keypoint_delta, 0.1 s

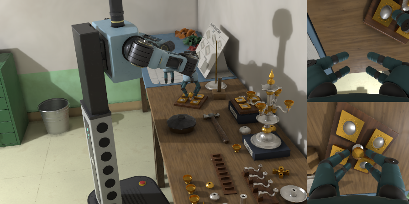R 159 919 1929, 0 100 0, -100 0 -2, 34, tips 19 -25 131, 19 25 131, -19 25 131, -19 -25 131. L 40 891 2028, 0 100 0, -1 0 -100, 34, tips 19 25 110, 19 -25 109, -19 -25 110, -19 25 110. Base. Camera 967, -3 45 89, 100 6 0

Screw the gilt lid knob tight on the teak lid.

R500499500492500500507500501t500506500i500494500m500495500r500506500 L500500500500500505500500496t500501501i500500500m500500500r500500500 B500500500
